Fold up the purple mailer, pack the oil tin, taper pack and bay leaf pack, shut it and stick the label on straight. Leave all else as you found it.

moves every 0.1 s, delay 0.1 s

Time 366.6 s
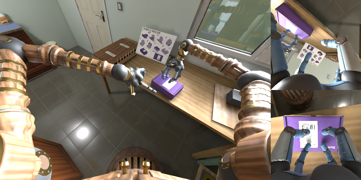C552 R580656405475594477501524597065t500459679i541500679m499543680r457502680e641584326 L515634380538575555443565451060t500540679i646500657m500460679r354500657e388553338 E500552

R517450496503500497500m501498499r503498499e509469497
R517450497503500497500r503498499e507471497
R513461498502500498500e504478498
R508475498501500498500m500499500
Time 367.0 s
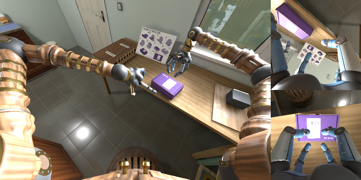C552 R588634405480596483502518598063t500459679i541500679m500541679r459500679e647569323 L515634380538574555443566451060t500540679i646500657m500460679r354500657e388553339 E500552

R503488499
hold
hold
hold
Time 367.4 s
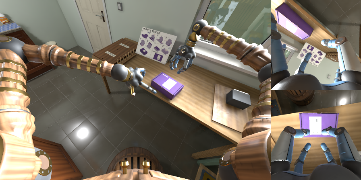C552 R589629405481597483502518598063t500459679i541500679m500541679r459500679e648567322 L515634380538575555443565451060t500540679i646500657m500460679r354500657e388553338 E500552

hold
hold
hold
hold
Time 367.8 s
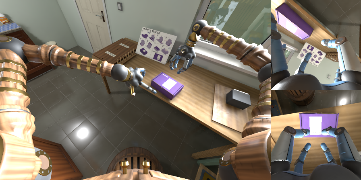C552 R589629405481597483502518598063t500459679i541500679m500541679r459500679e647567322 L515634380538574555443565451060t500540679i646500657m500460679r354500657e388553338 E500552

hold
hold
hold
hold
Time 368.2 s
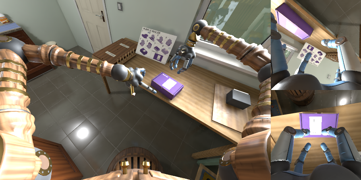C552 R589629405481597483502518598063t500459679i541500679m500541679r459500679e647567322 L515634380538574555443565451060t500540679i646500657m500460679r354500657e388553338 E500552

done
